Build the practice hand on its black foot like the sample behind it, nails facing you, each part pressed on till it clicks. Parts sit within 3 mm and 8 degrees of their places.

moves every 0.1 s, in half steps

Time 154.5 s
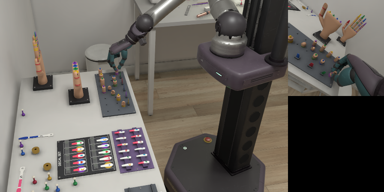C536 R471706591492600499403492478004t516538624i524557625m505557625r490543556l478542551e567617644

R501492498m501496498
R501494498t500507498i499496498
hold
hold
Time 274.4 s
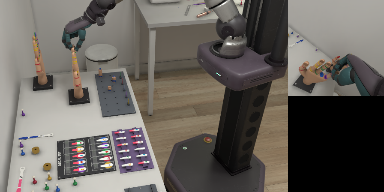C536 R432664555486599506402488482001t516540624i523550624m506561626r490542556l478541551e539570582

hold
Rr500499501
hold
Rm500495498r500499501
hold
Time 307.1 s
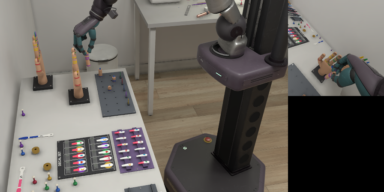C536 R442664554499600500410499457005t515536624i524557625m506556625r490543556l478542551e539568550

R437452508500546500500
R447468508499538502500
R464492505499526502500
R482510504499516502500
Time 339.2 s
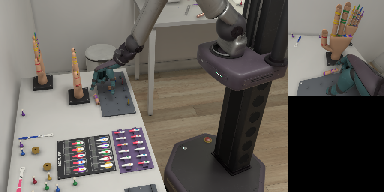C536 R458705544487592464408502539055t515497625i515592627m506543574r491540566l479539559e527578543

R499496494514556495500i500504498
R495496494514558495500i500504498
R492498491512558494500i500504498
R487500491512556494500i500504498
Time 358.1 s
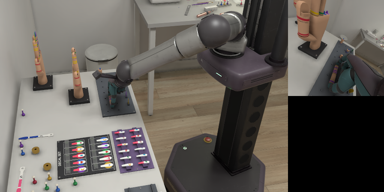C536 R468713536483598497480500598043t515510624i515592626m506544566r490541559l478540554e553611486

Rt500502500i500498500
Rt500499500i500501500
Rt500497500i500503500
Rt500495500i500505500
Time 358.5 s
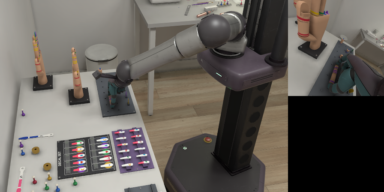C536 R468713536483598497480500598046t515508624i515593626m506544566r490541559l478540554e553611486

Rt500490500i500506500m500499503r500500502l500500502
Ri500502500m500499505l500500503
Ri500498500m500500506
Rm500500505r500500502
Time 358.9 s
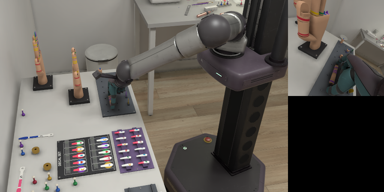C536 R468713536483598497480500598056t515499624i515597626m506543571r490541561l478540556e553611486

Rl500500502
Rr500500502
Rm500500501r500500502l501500501
Rr500500502l501500501
hold
Rr500499501l500499501
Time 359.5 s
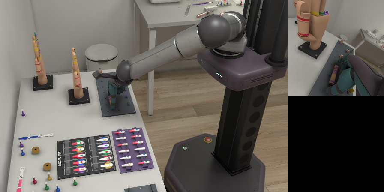C536 R468713536483598497480500598056t515498624i515596626m506543574r490541565l479540559e553611486

R500496503r500499501
R500492503
R500484503r500500501
R502476501r500500501l501500500
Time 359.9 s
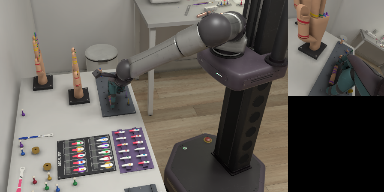C536 R468711536483598497480500598056t515498624i515596626m506543574r490540566l478539559e553610486

R502470501
R500470503
R500476503
R500486503
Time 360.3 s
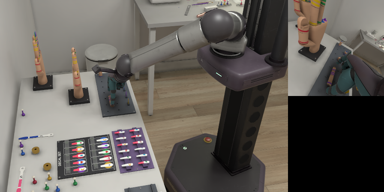C536 R468707536483598497480500598056t515498624i515596626m506543574r490540566l479539560e555607487

hold
hold
hold
R500498503499492502500t500510500i500491500
R502496504499482504500t500512500i500489500
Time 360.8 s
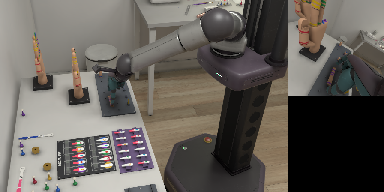C536 R468706536483598496477500597049t515503625i515591626m506543574r490540566l479539560e555607487

R502494504497470508500t500512500i500489500
R502494507496462509500t500511500i500489500
R501494508494456511500t500510500i500489500
R500494510494452511500t500510500i500489500
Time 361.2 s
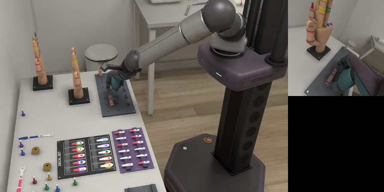C536 R468705537479597490456500590028t515517625i515576626m506543574r490540566l479539560e556600490

R501494508494452511500t500509500i500487500
R501494508494452511500t500509500i500489500
R501494508493452510500t500509500i500493500
R500492510491452508500t500502499i500495499
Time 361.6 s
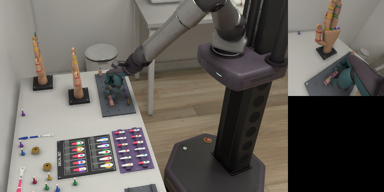C536 R468705537478595480432500573012t515527625i515565626m506543574r490540566l479539560e550589501

R498494509488452509500t500506498i501491498m500500498r500500498l500500498
R498494509488452509500t500501499i500497499m499500500r499500500l500499500
R500496507488452509500t500505499i500496499m500500499r500500499l500500499e440464612
R498498506490452507500t501508499i501495498m500500497r500500497l500500498
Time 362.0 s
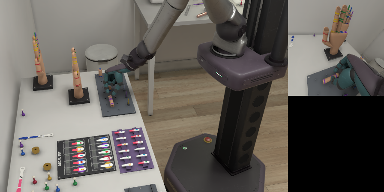C536 R468704538481593468414499551005t515531623i516559624m506543573r490540565l479539559e539579521

R500500507488452506500i501494498l501500497
R497502508486452505500t500497502i499506502m500500502r500500502l500500502
R498502509486452502500t499494502m500500502r500500502l500500502
R498504509486452502500m500500502r500500502l500500502
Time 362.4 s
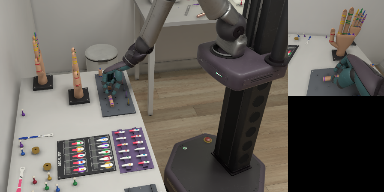C536 R467704539489590457403500524007t515531624i515562626m506543573r490540565l479539559e530578539

R497504508486452502500m500500501r500500501l500500501e461514580
R497506508487452501500i500501500
R497506508488454499500
R498504509488454499500
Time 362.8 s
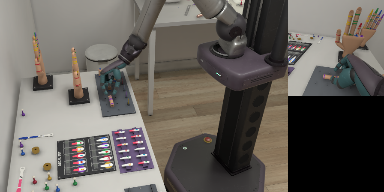C536 R467705539502586450400500496009t515530625i515563626m506543574r490540566l478539560e523581552

R500504507490460500500
R501504506493468500500
R502502501496482499500
R502500501
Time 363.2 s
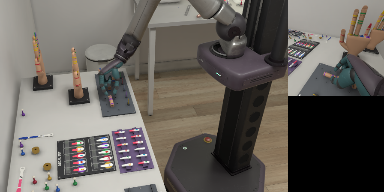C536 R467706540511584447402500479009t515530625i515563626m506543574r490540566l478539560e519584558

R502498501498498499500
hold
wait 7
R501500498
R502498497
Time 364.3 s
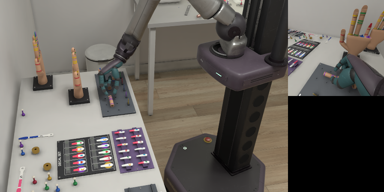C536 R467706540512584447402500478009t515530625i515563626m506543574r490540566l478539560e519584558

hold
hold
hold
R502500501
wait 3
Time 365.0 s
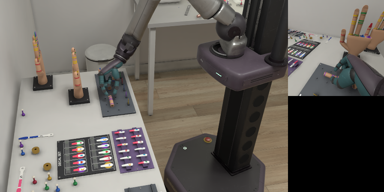C536 R467706540512584447402500478009t515530625i515563626m506543574r490540566l478539560e519584558

R500504503
R502512504
R502522504
R503528502
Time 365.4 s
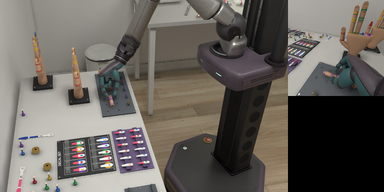C536 R467708540512584447402500478009t515530625i515563626m506543574r490540566l478539560e518586558

R502530501
R502526501
R502520501
R502512501
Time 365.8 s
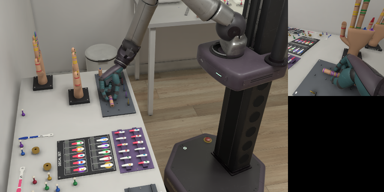C536 R467713540512584447402500478009t515530625i515563626m506543574r490540566l478539560e515590559

R502506501
hold
hold
Rt499506500i500494500
hold
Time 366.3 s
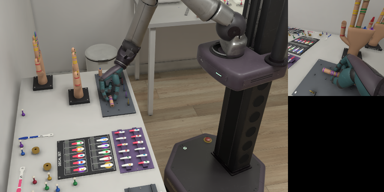C536 R467713540512584447402500478006t516532625i515561626m506543574r490540566l478539560e515590559

Ri500494500
Rt499502499
Rt499506498i501493498m500500499r500500499l501500499
Rt500511497i502489496m500500497r500500497l501500497
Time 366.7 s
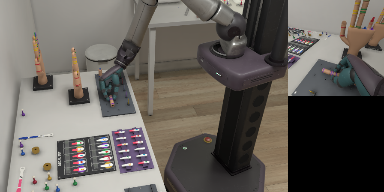C536 R467713540512584447402500478003t516533625i516558626m506543574r490540565l479539559e515590559

Rt501511497i502489496
Rt501512496i502489496m500500497r500500497l501500497
Rm500500497r500500497l501501497
R501500498m500500497
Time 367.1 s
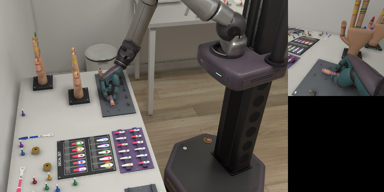C536 R467713540512584447402500478002t516534624i516558626m506544570r490540561l479539555e515590559

Rm500500497r500500497l500500498
Rt500511497m500500497r500500497l500500498
hold
R503498500m500500497r500501498l500501498
R503494500
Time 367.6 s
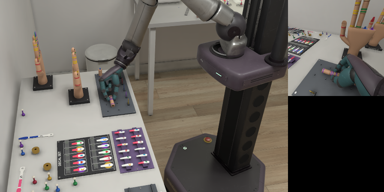C536 R467713540512584447402500478002t516534624i516558626m507544566r490540558l479540553e515590559

R503488500502500501500t501510497i501491497m500500497r500501498
R502480501t501507498i501494498m500501498r499501499l500501499
R501474498509494504500t501506499i500495499m500500501r499501501l500501501
R502472497520488507500m500500503l500500502
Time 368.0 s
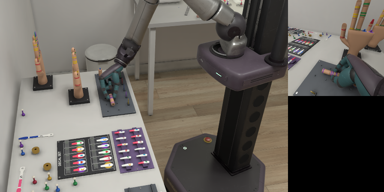C536 R467711540512585449403500477003t515533624i516558626m507544564r490541557l478541552e516588558

R502470494533480509500r500500502
R503470492542474514500i501494498m500500502r500500502
R502472491547470517500
R504474491547468520500
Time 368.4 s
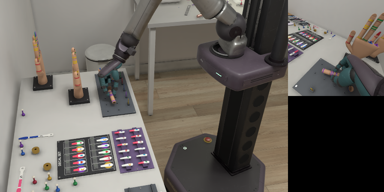C536 R467706540511595470407499464003t515533625i516558626m507544567r490541560l478541554e523581551

R506476492546468522500
R507476490547468524500
R509480492545468526500
R509484492544468528500
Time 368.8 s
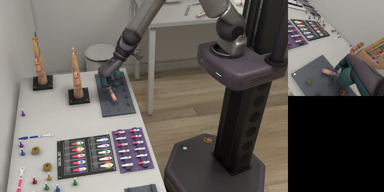C536 R468703539500600499416499446003t515533625i516558626m507544567r490542560l478541554e531575543

R509488492542468531500e535494432
R510492493542468534500
R509494494541468535500
R508494496539468538500
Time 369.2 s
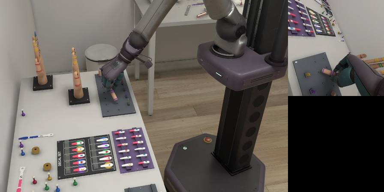C536 R469701539479595522428500431003t515533625i516558626m507544567r490542560l478541554e538575530

R510494497536468539500
R510496497535468541500
R508498499532466544500t502507498m500500501l501500501
R507502500531466545500
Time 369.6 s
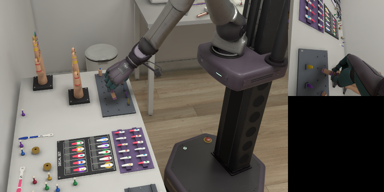C536 R469700538452581534443500418003t516533625i516558626m507544567r490542560l478541554e542582513

R509506502528468546500t502508498i501493498m499500500
R508506503524472542500i501491497m500500499r500500499l500500499e498592422
R508510503519478534500t500509497m500500497r500501498l500500498e492586440
R505512504514484525500t500510497i501490497r500501497
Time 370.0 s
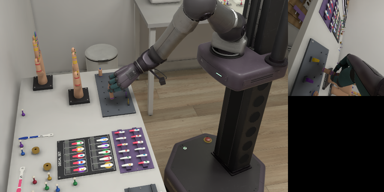C536 R469700538428561534458501409002t517534625i516558626m507544567r490542559l478541553e542597499

R503514502507490515500i501491497m500500497l500501498
R502510501502494507500t500506498i501494498m500500499l500501499
Rm500500501r500500501l500500501
Rm500500502r500499502l501499502
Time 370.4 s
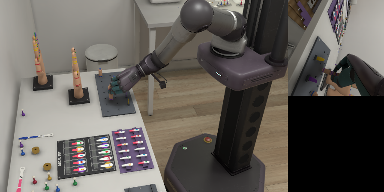C536 R469702538423555532462501408003t516534625i516558626m507544565r490542557l478541552e541603497

Rm500500502
Rm500500502
hold
hold
R502498504
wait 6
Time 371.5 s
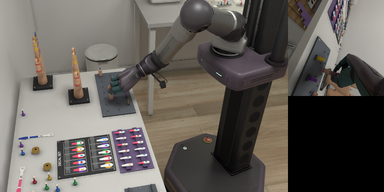C536 R469702538423555532462501408003t516534624i516558626m507544567r490542559l479540554e540603497

R502504501501500506500
R503506502
R503510502501500506500
R503510502
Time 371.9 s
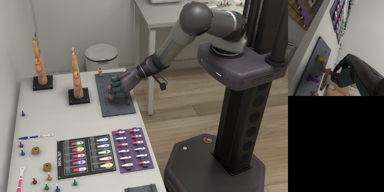C536 R470703538421553533462501408003t516534624i516558626m507544567r490542559l479540554e540605496

R502510501
R502508501
R500506503
R500504503
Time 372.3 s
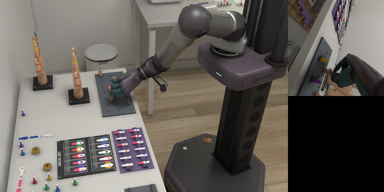C536 R470704538421552533462500408003t516534624i516559626m507544567r490542559l479540554e539607495

hold
hold
Rt501503499i501497499
Rt501500500i500499500
Rt500498500i500502500
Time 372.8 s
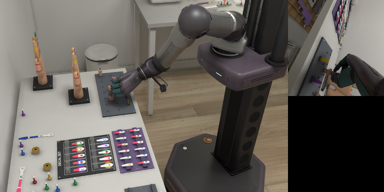C536 R470704538421552533462500408003t516533624i516559626m507544567r490542559l479540554e539608495

Rt500496500i499504500
Rt500494500i499506499m500500502r500500502l500500501
Rt500496500r500498503l500499503
R502500501t500499500i500503500m500501503r500498503l501498503
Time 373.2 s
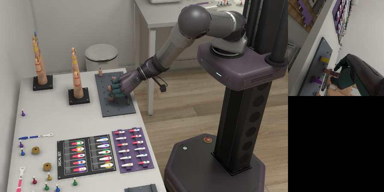C536 R470705538421552533462500408011t516528624i515564625m507544569r490541561l478540555e539608495

Rm500500502r500499503l501498503
Rm499500502l500500502
Ri500499500m499500502r500500502l500501503
Rm500500502r500500502l500500501
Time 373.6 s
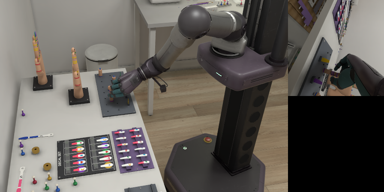C536 R470705538421552533462500408011t516529624i515565626m506544572r490540564l479539559e539608495

Rm500500502l500500501
hold
Rm500500501
R500496503m500499501
R500488503
R500476503
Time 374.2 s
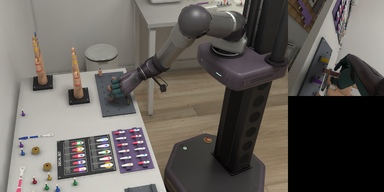C536 R470704538421552533462500408010t516529624i515565626m506543574r490540565l478539559e539607495

R500460503
R500446503
R502438501
R500440503
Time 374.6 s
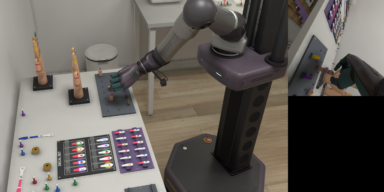C536 R470696538421552533462500407010t516529624i515565626m506543574r490540565l478539559e543599497

R500458503
hold
hold
hold
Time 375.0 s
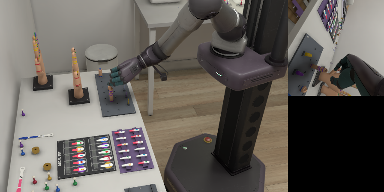C536 R470691538421552533462500408010t516529624i515565626m506543574r490540565l478539559e546594499

hold
Rt499499500i500502500m500500501
Rt499490502i500512502m499501512
Rt499476502i501524502m498511532
Rt500466499i504533499m498540546
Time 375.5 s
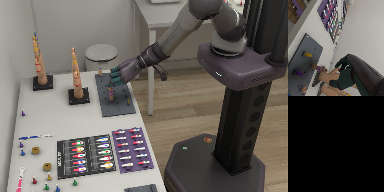C536 R470691538421552533462500408037t514513627i516583628m505547597r490540565l478539559e546594499

Rt501469497i508528497m500561537
Ri507517497m502546518
Rm502527502
Rt500498499m501510499
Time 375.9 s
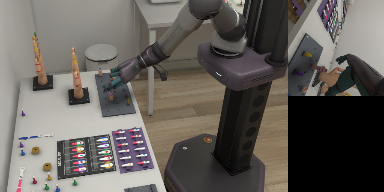C536 R470691538421552533462500408096t515488623i523605625m506603625r490540565l478539559e546594499

hold
Rm500502500
hold
R502498501498504499500
R500498500496512495500
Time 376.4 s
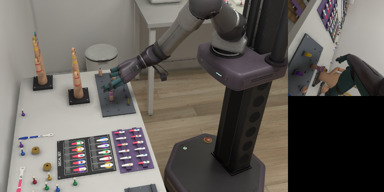C536 R470691538422553534461500408096t515488623i523605624m506606625r490540565l478539559e547594499

R498496499494522488500
R497494498489534482500
R494492498482546477500
R494492498477558473500
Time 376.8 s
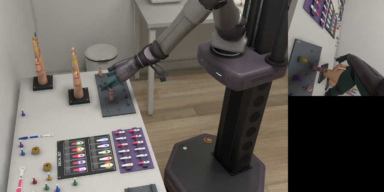C536 R469691538437564544442499419096t515488623i523605624m506606625r490540565l478539559e552587501

R493490500471566471500
R493490500467570471500
R494490501463572473500
R493492502461572476500
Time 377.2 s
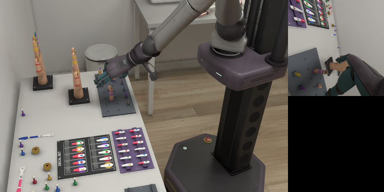C536 R469690538469581550413498450096t515488623i523605624m506606625r490540565l478539559e558578507

R495492504459574482500
R494494505458572486500
R495494506457572491500
R496494509456572495500
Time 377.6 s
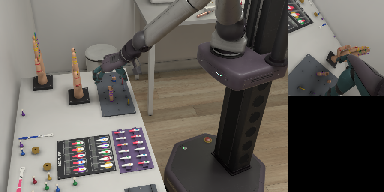C536 R469690538496594534400498492096t515488623i523605624m506606625r490540565l478539559e558577508

R497494510456572500500
R498494509458570504500
R500498507462564507500
R500502507468556509500
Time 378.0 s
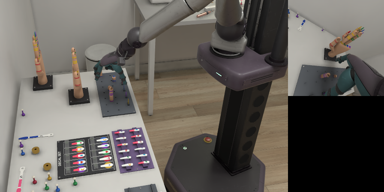C536 R469689538503599510406499533096t515488623i523605624m506606625r490540565l478539559e558580506

R501512506477542508500
R501520506484528505500
R502518504492516504500
R502512504
